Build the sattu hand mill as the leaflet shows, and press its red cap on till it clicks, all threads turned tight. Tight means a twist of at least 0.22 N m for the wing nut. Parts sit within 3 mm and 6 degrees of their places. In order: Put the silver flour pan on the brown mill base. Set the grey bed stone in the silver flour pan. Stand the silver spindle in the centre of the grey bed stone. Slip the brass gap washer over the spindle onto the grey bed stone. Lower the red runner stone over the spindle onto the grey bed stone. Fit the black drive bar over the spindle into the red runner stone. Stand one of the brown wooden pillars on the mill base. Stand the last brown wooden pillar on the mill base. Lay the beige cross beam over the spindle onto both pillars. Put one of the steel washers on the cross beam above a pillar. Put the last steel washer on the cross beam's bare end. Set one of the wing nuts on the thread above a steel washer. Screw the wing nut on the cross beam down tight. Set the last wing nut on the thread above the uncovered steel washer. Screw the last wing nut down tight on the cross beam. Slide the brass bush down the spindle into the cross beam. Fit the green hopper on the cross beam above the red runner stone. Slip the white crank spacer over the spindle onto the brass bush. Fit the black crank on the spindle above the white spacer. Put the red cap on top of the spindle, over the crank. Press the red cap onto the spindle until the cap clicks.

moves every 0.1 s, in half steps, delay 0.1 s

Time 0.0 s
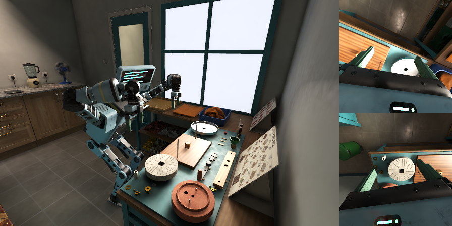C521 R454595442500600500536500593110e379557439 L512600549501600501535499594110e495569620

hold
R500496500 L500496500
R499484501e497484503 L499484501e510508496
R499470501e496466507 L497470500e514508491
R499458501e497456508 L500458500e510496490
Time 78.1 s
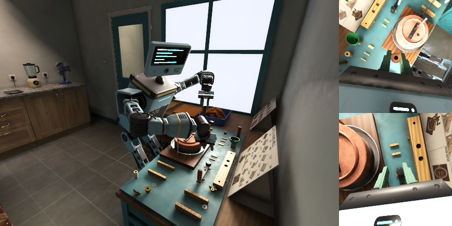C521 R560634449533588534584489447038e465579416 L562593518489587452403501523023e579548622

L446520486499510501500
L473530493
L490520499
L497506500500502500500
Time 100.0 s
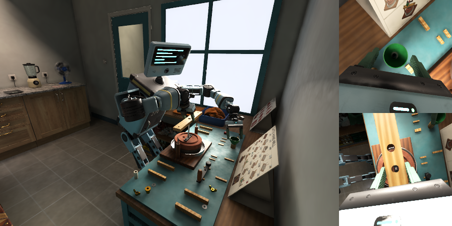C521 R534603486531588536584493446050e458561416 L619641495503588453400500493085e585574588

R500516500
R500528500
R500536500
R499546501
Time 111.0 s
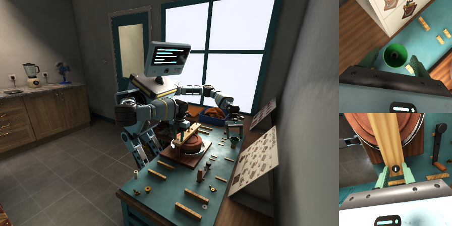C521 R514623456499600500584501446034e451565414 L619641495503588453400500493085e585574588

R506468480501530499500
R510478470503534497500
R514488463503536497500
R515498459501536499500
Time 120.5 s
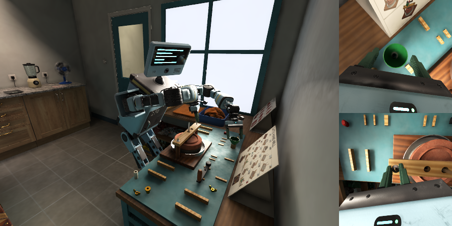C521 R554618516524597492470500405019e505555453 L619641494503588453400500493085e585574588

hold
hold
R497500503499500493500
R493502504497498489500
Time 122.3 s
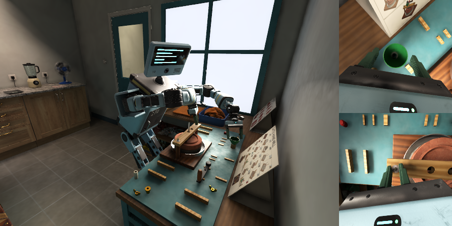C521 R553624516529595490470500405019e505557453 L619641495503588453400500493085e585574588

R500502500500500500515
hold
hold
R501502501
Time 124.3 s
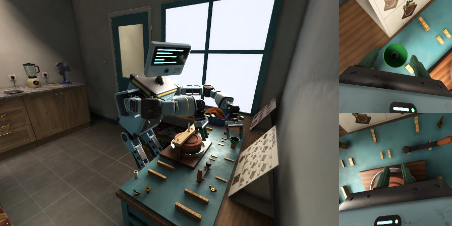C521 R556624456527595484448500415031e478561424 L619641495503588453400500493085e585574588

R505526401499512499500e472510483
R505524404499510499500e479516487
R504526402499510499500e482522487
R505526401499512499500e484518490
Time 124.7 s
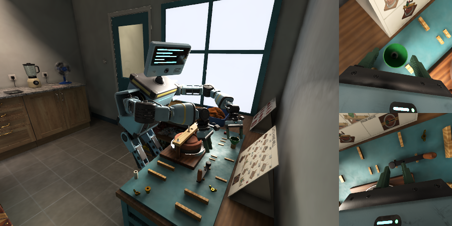C521 R558630434526595481441500420031e472565420 L619641495503588453400500493085e585574588

R504526402500512500500e490520493
R504528402500512500500
R505534404499512499500
R505540407499512499500
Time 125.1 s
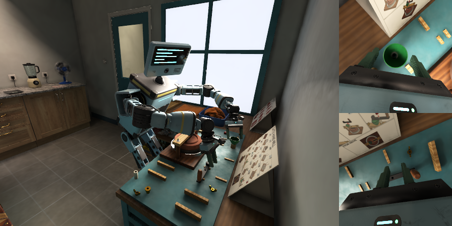C521 R559636412524595479433500425031e469570419 L619641495503588453400500493085e585574588

R505548415499510499500
R503558435499510499500
R503564458499508499500
R503556480499504499500
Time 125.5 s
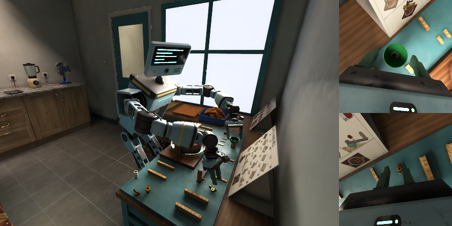C521 R559648395523594476428500431031e472577419 L619641494503588453400500493085e585574588

R501542496
R500522500
hold
hold
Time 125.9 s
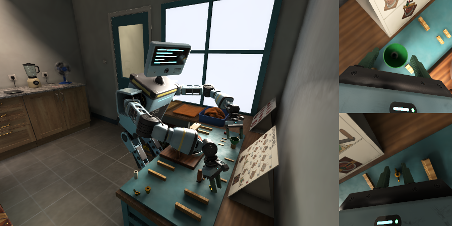C521 R560656394523594476427500432031e474582420 L619641495503588453400500493085e585574588

hold
hold
R500500503
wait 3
R499510501499492501500
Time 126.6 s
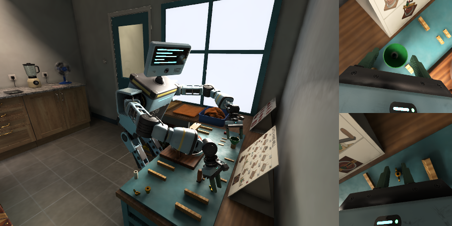C521 R560656394523594476427500432031e474582420 L619641495503588453400500493085e585574588

R499520504499484501469
R500516503500488500500
R500504500
hold
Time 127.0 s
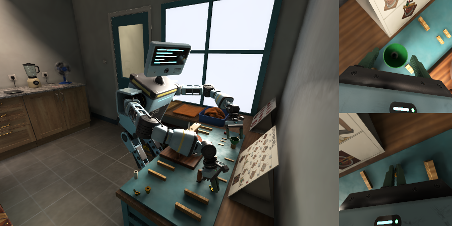C521 R560658395525594477433500426004e473584420 L619641494503588453400500493085e585574588

R499496501500498500500
R500478503500496500500
R500456511500492500500
R500442537500484500500e486462492
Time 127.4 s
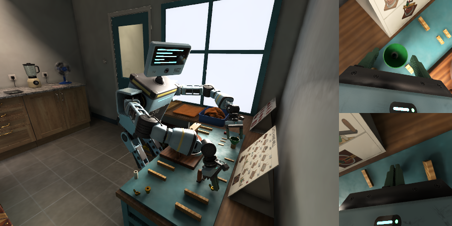C521 R559655395525594478434500425003e472583420 L619641494503588453400500493085e585574588

R500436565501478501500
R500440582501474501500
R500450593500474500500
R500458596500474500500
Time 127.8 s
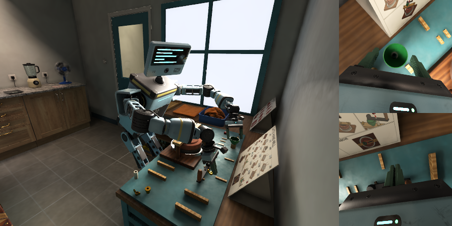C521 R559642410529594482448500414003e469575418 L619641495503588453400500493085e585574588

R499462598501472501500
R499464600501472501500e504474504
R499466603500472500500
R499466603500474500500
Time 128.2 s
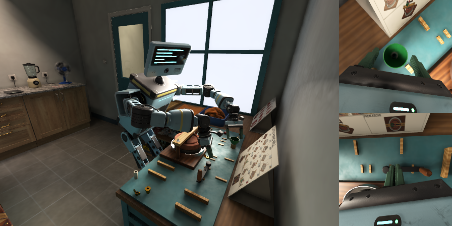C521 R559633432531594489467499405003e468569418 L619641494503588453400500493085e585574588

R500466602503474500500
R499468600501472501500
R500466602500472500500e530478515
R500468602500474500500e534476523
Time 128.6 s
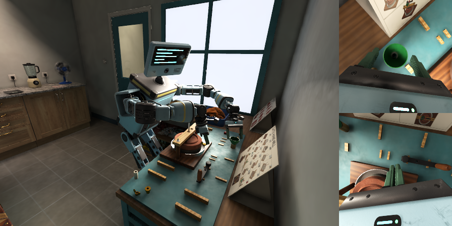C521 R559626455533594496488500401003e472566420 L619641494503588453400500493085e585574588

R497468602501474501500e537478525
R497466602501472501500e534476525
R497466602501472499500
R499466603501472499500
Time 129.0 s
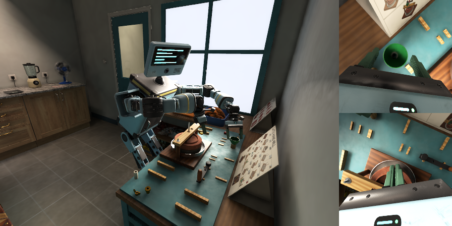C521 R558619478533594503509500400003e480560426 L619642495503588453400500493085e585574588

R497470602500472500500
R497472602500474500500
R499476603500474500500
R499488603501474501500e548484554
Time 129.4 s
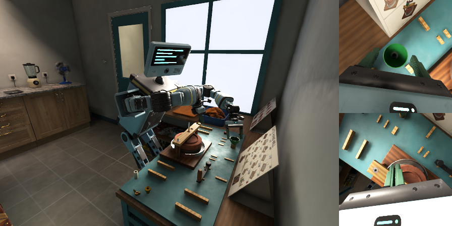C521 R558612501532594510529500404003e490556434 L619641494503588453400500493085e585574588

R497500596501474501500
R497520565501480499500
R497532534501486499500
R499524513
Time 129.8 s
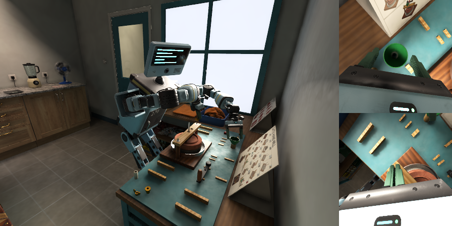C521 R557614518530594515545501411003e499555444 L619641495503588453400500493085e585574588

hold
R500500500
hold
hold
R500508497
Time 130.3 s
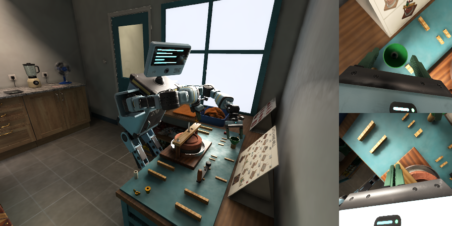C521 R557616519529594516546501411003e500557445 L619641495503588453400500493085e585574588

R500516497
R500512500
R500504500
hold
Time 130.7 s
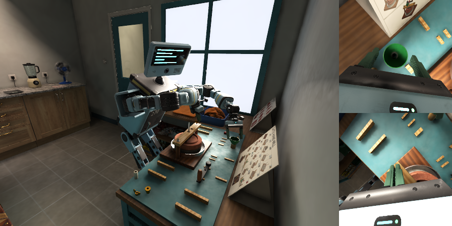C521 R557618519529594516546501411003e500558445 L619641495503588453400500493085e585574588

hold
R500506500
R500512500
hold
hold
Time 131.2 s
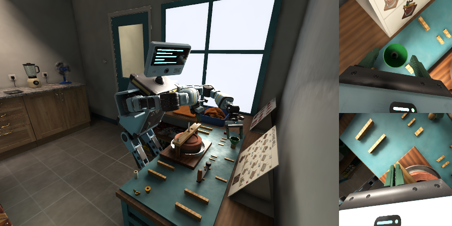C521 R557619519529594516546501411003e500559445 L619641495503588453400500493085e585574588

R501500499499510499500
R501500496500522500500
R503500494500530500500
R503500494500536500500
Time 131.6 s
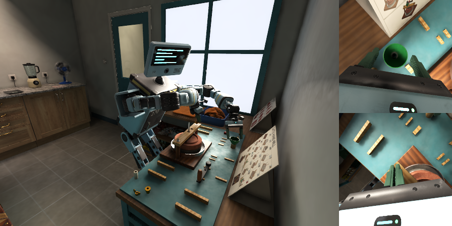C521 R557620519531594513539500408003e501558445 L619641495503588453400500493085e585574588

R501500493500538500500
R501500493500536500500
R501500493500536500500
R501500493500536500500e506482517
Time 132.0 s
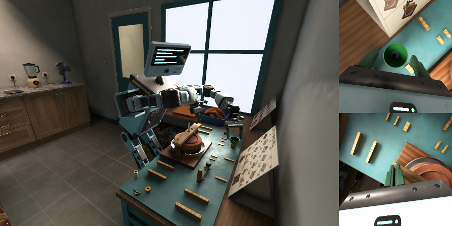C521 R557620517533594504512500401003e502556448 L619641495503588453400500493085e585574588

R501500493500536500500
R500500494500536500500
R499500493500534500500
R500500494500530500500
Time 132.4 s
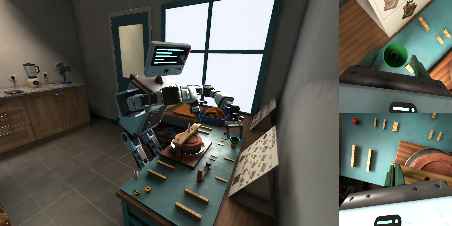C521 R557620516533594494485500401003e503553452 L619641495503588453400500493085e585574588

R500500497500518500500
hold
hold
R500500500500500500540
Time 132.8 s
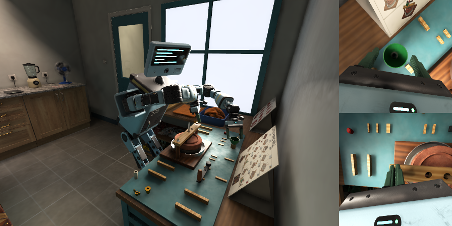C521 R557620515532594490471499404003e504552454 L619641495503588453400500493085e585574588

R500500500500500500540
R500500500501500499538
hold
hold
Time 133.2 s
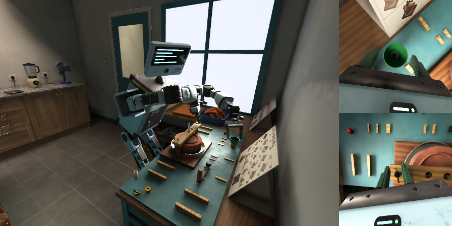C521 R557620515532594490470500404037e504552454 L619641495503588453400500493085e585574588

R500500500
R500500500500500503500
R493502504504500513500
R489502509507500524500
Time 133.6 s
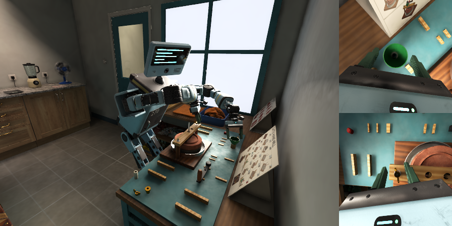C521 R557620515531595490470500404046e504552453 L619641495503588453400500493085e585574588

R487504510509500531500
R486504511510500532500
R484502510510500530500
R484500510507498524500
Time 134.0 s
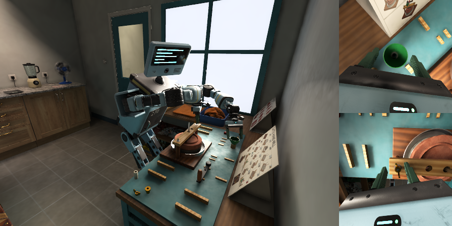C521 R554620517508600497470500405046e506556455 L619641495503588453400500493085e585574588

R473502518506490514500
R462500530501482504500
R473500538500478500500
R496500541500476500500
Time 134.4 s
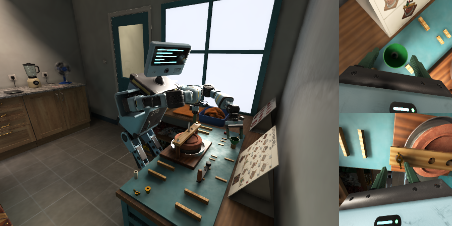C521 R548620522499600500480500402046e508558456 L619641494503588453400500493085e585574588

R520502534500478500500
R537500523500478500500
R544500504500476500500
R544500487501476499500
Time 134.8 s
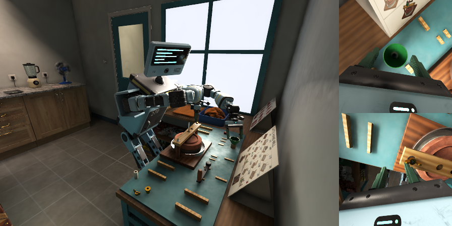C521 R552620528499600500497500400046e511559463 L619641495503588453400500493085e585574588

R530502470501478499500
R508502460500478500500
R483500460500478500500
R462500465500478500500
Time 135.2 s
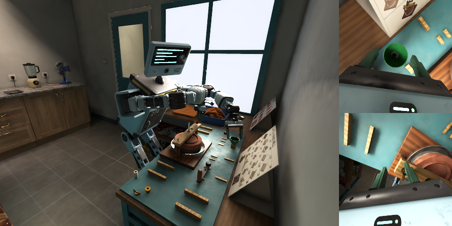C521 R557621522499600501515501401046e511562461 L619641495503588453400500493085e585574588

R449500478499478499500
R443500495500478500500e482488473
R451500516500478500500
R468500530500478500500
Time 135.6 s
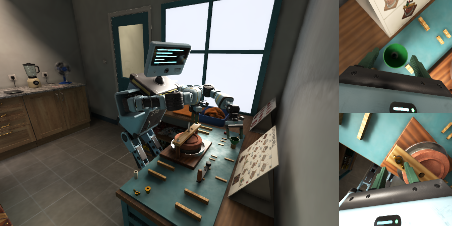C521 R546621519500600501531501405046e506560453 L619641494503588453400500493085e585574588

R493500538499478501500
R516500541499476501500
R535500532501476501500
R545500517503478500500
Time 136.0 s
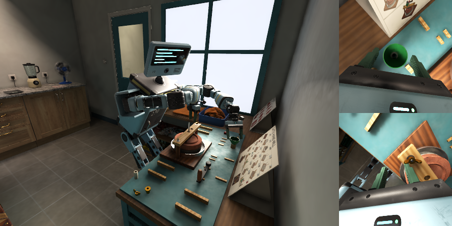C521 R546621526499600499548500412046e509560458 L619641494503588453400500493085e585574588

R542500494501478499500
R528502474500478500500
R508502458500478500500
R490500451499478499500
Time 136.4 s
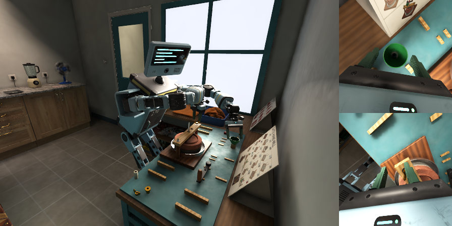C521 R553621524499600501562501421046e511562461 L619641495503588453400500493085e585574588

R470500453499478499500
R455500463500478500500
R450500482500478500500
R456500504500478500500
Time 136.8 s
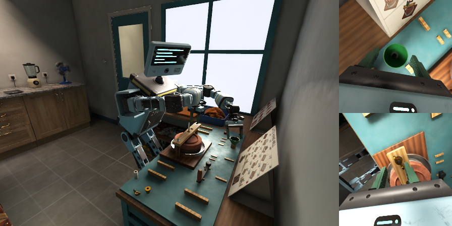C521 R546621516500600500575501433046e506563451 L619641494503588453400500493085e585574588

R472500528499478501500
R489500542499478501500
R511500545501476501500
R527500538501476501500
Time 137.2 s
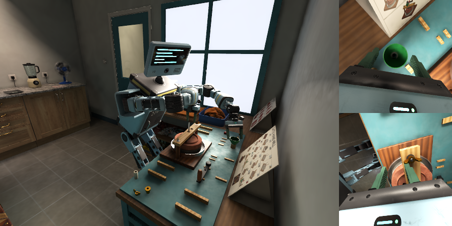C521 R542621521499600500585500447046e506563452 L619641494503588453400500493085e585574588

R535502521500478500500
R538502498500478500500
R532500473501478499500
R520500455501478499500
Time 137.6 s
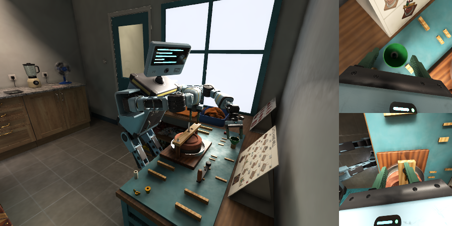C521 R549621524499600500593501463046e510564458 L619641495503588453400500493085e585574588

R501500445500478500500
R483500443500478500500
R467502456500478500500
R459502476499478499500
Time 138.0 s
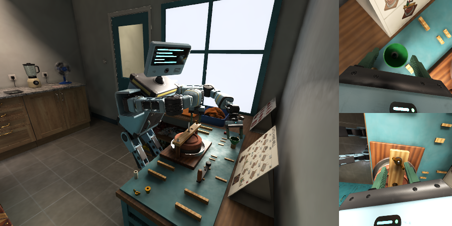C521 R548621513499600501598501480046e506566450 L619641495503588453400500493085e585574588

R460500506499478499500e489492486
R468500527499478501500e504494507
R483500542500476503500e518498527
R502500547501476501500
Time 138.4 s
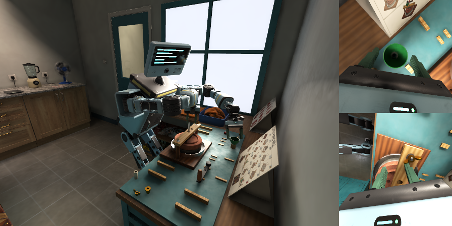C521 R541621515500600500600500497046e503565446 L619641494503588453400500493085e585574588

R520500540500478500500
R533500524500478500500
R540500500500478500500
R540500474501478499500
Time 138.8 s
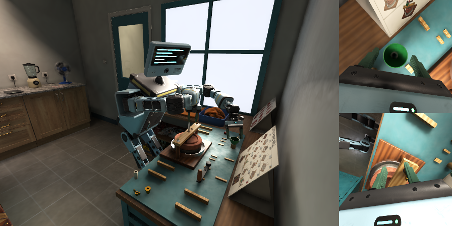C521 R545621522499600500599501515046e508566454 L619641495503588453400500493085e585574588

R531500455501478499500
R520502449500478500500
R515508479
R511512517499496499500
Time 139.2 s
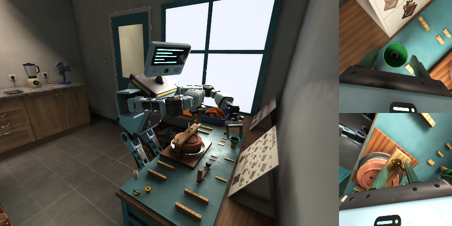C521 R551622513499600500595501530046e506567451 L619641495503588453400500493085e585574588

R507508524
hold
hold
R499500499500500500460
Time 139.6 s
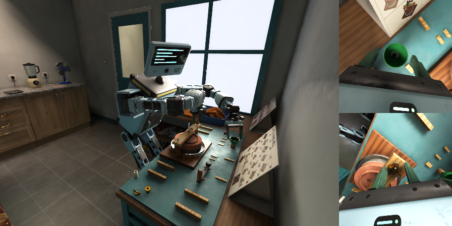C521 R552623517499600500595501531046e508568453 L619641495503588453400500493085e585574588

R500500500500500500460
R499500501500500500460
R500500500500500500471
hold
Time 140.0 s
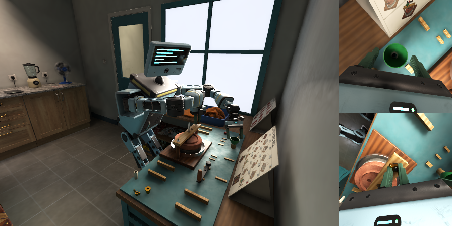C521 R552623517500600500595500531016e508568453 L619641495503588453400500493085e585574588

hold
R500500500500508500500
R500500500500544500500
R500500500500582500500
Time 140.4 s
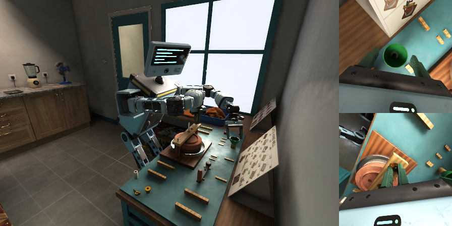C521 R552623517499600500597501524015e508568453 L619641495503588453400500493085e585574588

R500500500500598500500e499484501
R500500500500600500500
R500500500500600500500
R500500500501602501500
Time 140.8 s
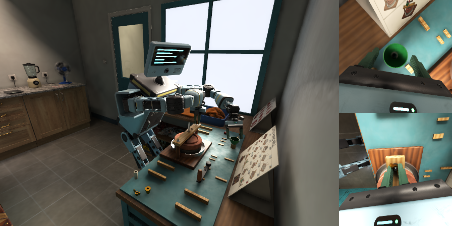C521 R552623517500600500589500454015e508566454 L619641495503588453400500493085e585574588

R500500500501604501500
R500500500500604500500
R500500500500602500500
R500500500500602500500
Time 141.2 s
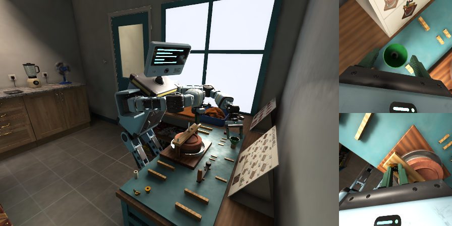C521 R552623517499600500530501405015e508564454 L619641495503588453400500493085e585574588

R500500500500602500500e500482503
R500500500500594500500
R500500500500558500500
R500500500500524500500
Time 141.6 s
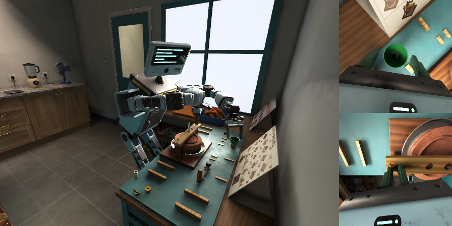C521 R552623517500600500462500407015e507561454 L619641495503588453400500493085e585574588

hold
hold
R500500500501542501500
R500500500501574501500
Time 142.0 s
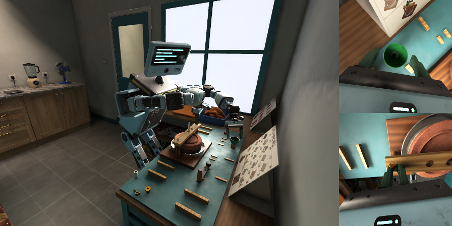C521 R552623517500600500455500411015e507560454 L619641495503588453400500493085e585574588

R500500500500556500500
hold
hold
hold
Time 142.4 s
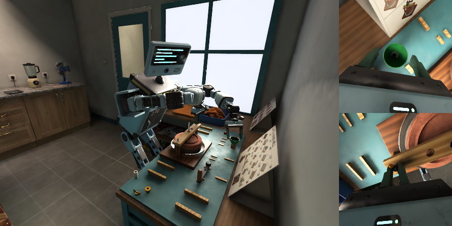C521 R552623517500600500432500427016e507559454 L619641495503588453400500493085e585574588

R500500500500508500534
hold
hold
hold
hold
